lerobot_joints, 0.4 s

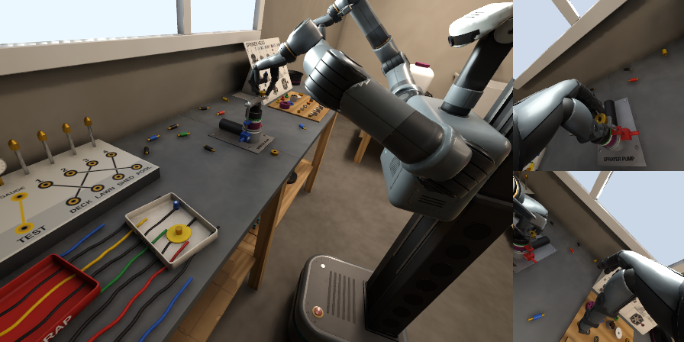R joints 48 102 -7 94 -82 92 -164, 479 -356 295, 0 0 -100, 100 0 0, 96, tips 17 -13 122, 29 106 123, 6 107 125, -18 107 121. L joints 111 29 -78 90 74 -91 94, 584 -120 178, 3 0 -100, -98 -18 -3, 17, tips 16 -26 124, 25 -60 125, 6 -60 125, -13 -42 57. Torso joints 500. Base. Camera 365 735 442, 18 -80 -57, -94 -30 13
{"right_j1.pos": 48.0, "right_j2.pos": 101.7, "right_j3.pos": -7.3, "right_j4.pos": 94.0, "right_j5.pos": -81.6, "right_j6.pos": 91.7, "right_j7.pos": -164.3, "right_grip.pos": 100, "right_thumb_x.pos": 16.8, "right_thumb_y.pos": -12.7, "right_thumb_z.pos": 121.9, "right_index_x.pos": 29.1, "right_index_y.pos": 106.0, "right_index_z.pos": 123.5, "right_middle_x.pos": 5.6, "right_middle_y.pos": 107.0, "right_middle_z.pos": 124.6, "right_ring_x.pos": -18.0, "right_ring_y.pos": 106.8, "right_ring_z.pos": 121.1, "left_j1.pos": 110.7, "left_j2.pos": 28.5, "left_j3.pos": -78.3, "left_j4.pos": 89.6, "left_j5.pos": 74.3, "left_j6.pos": -90.6, "left_j7.pos": 94.4, "left_grip.pos": 18, "left_thumb_x.pos": 16.3, "left_thumb_y.pos": -26.3, "left_thumb_z.pos": 123.5, "left_index_x.pos": 24.7, "left_index_y.pos": -60.3, "left_index_z.pos": 124.5, "left_middle_x.pos": 5.6, "left_middle_y.pos": -60.1, "left_middle_z.pos": 124.9, "left_ring_x.pos": -13.5, "left_ring_y.pos": -41.9, "left_ring_z.pos": 57.0, "t1.pos": 499.8, "forward.pos": 0.0, "left.pos": 0.0, "turn_left.pos": 0.0}

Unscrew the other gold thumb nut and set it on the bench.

{"right_j1.pos": 47.9, "right_j2.pos": 101.8, "right_j3.pos": -7.2, "right_j4.pos": 94.0, "right_j5.pos": -81.5, "right_j6.pos": 91.7, "right_j7.pos": -164.3, "right_grip.pos": 100, "right_thumb_x.pos": 16.8, "right_thumb_y.pos": -12.7, "right_thumb_z.pos": 121.9, "right_index_x.pos": 29.1, "right_index_y.pos": 105.9, "right_index_z.pos": 123.5, "right_middle_x.pos": 5.6, "right_middle_y.pos": 107.0, "right_middle_z.pos": 124.6, "right_ring_x.pos": -18.0, "right_ring_y.pos": 106.8, "right_ring_z.pos": 121.1, "left_j1.pos": 111.4, "left_j2.pos": 29.5, "left_j3.pos": -76.9, "left_j4.pos": 90.1, "left_j5.pos": 75.1, "left_j6.pos": -91.1, "left_j7.pos": 92.6, "left_grip.pos": 3, "left_thumb_x.pos": 17.7, "left_thumb_y.pos": -39.9, "left_thumb_z.pos": 120.4, "left_index_x.pos": 24.3, "left_index_y.pos": -54.3, "left_index_z.pos": 122.5, "left_middle_x.pos": 5.6, "left_middle_y.pos": -53.1, "left_middle_z.pos": 122.0, "left_ring_x.pos": -13.2, "left_ring_y.pos": -41.1, "left_ring_z.pos": 57.4, "t1.pos": 499.9, "forward.pos": 0.0, "left.pos": 0.0, "turn_left.pos": 0.0}
